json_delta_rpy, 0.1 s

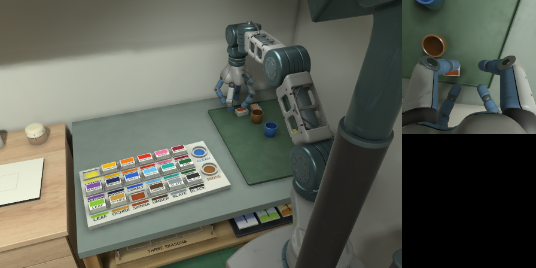R 698 -113 78, 0 1 -100, 67 74 0, 58, tips 0 -39 158, 38 0 157, 0 38 157, -38 0 157. Base. Camera -250 427 774, 72 -31 -62, -39 -92 0

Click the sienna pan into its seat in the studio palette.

{"arm": {"position": {"x": 3.0, "y": -12.7, "z": -4.4}}}
